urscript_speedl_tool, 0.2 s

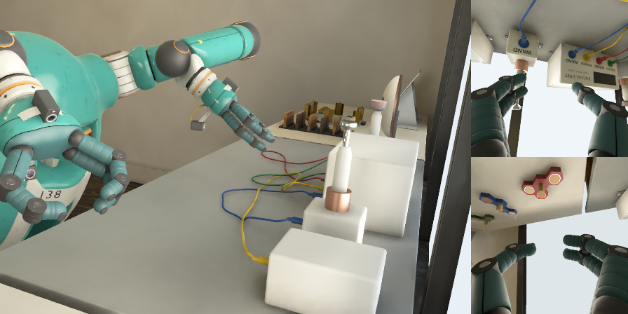R -138 187 451, 63 57 -53, 65 -1 76, 37, tips 0 -28 129, 12 27 130, -12 27 130. L 73 192 914, 81 58 -10, 11 2 99, 70, tips 0 44 144, 12 -43 145, -12 -43 145. Base. Camera 1189, 2 25 97, 100 -8 0

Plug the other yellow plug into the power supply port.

speedl(in_tool([0.000, 0.000, 0.000, 0.00, 0.00, 0.00]), a=5) # right
rq_move(181) # right
set_thumb([0.000, 0.000, 0.000]) # right
set_index([0.000, 0.000, 0.000]) # right
set_middle([0.000, 0.000, 0.000]) # right
speedl(in_tool([-0.001, 0.010, -0.004, -0.01, -0.04, -0.01]), a=5) # left
rq_move(112) # left
set_thumb([0.000, 0.000, 0.000]) # left
set_index([0.000, 0.000, 0.000]) # left
set_middle([0.000, 0.000, 0.000]) # left
set_base([0.000, 0.000, 0.00])
